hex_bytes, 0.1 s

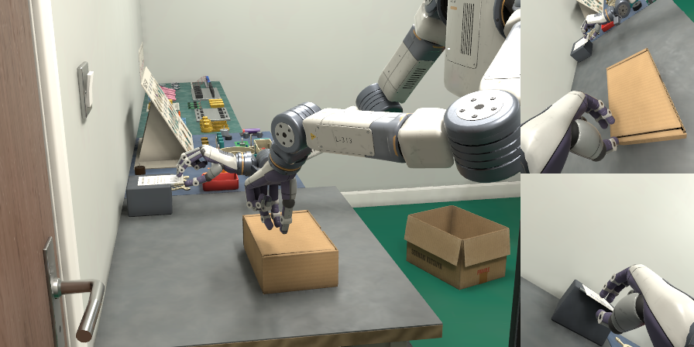R -204 503 1672, -83 54 -10, -54 -84 -6, 18, tips 15 30 125, 23 64 125, 6 64 125, -10 40 66, -22 39 59. L 24 447 1177, 3 100 -5, 50 -5 -87, 20, tips 15 -29 125, 23 -64 125, 6 -65 126, -10 -40 66, -22 -39 60. Base. Camera 582, -1 28 96, 100 2 0

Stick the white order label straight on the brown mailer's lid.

802808809800800800D10800800800800800800800800800800800800800800800800800800800800800C84800800800800800800800800800800800800800800800800800800
